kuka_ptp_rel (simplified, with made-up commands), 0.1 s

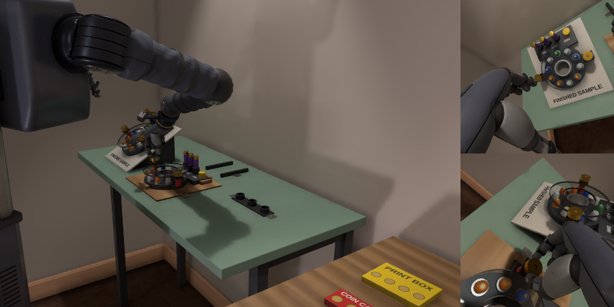R joints 70 17 -98 78 80 -36 -10, 531 59 73, 0 -1 -100, 32 95 -1, 10, tips 14 29 124, 16 64 125, 6 44 68, -10 40 61, -21 40 55. L joints 40 81 -39 129 63 -65 38, 461 316 273, 1 0 -100, -99 17 -1, 96, tips 15 12 123, 21 -106 124, 4 -106 125, -13 -107 122, -28 -104 102. Torso joints 780. Base. Camera -576 -920 526, 82 49 -29, 52 -86 1

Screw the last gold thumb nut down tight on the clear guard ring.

R: PTP_REL {A1 -1.13, A2 0.11, A3 0.84, A4 2.26, A5 -9.74, A6 -2.66, A7 13.54}
R: GRIP(0.0)
R: SET_thumb({thumb_x 0.5, thumb_y -1.0, thumb_z 0.5})
R: SET_index({index_x -0.4, index_y 1.3, index_z 0.5})
R: SET_middle({middle_x 0.0, middle_y 0.0, middle_z -1.5})
R: SET_ring({ring_x 0.0, ring_y -0.1, ring_z -1.5})
L: PTP_REL {A1 -0.07, A2 0.11, A3 -0.01, A4 -0.07, A5 0.08, A6 0.18, A7 -0.08}
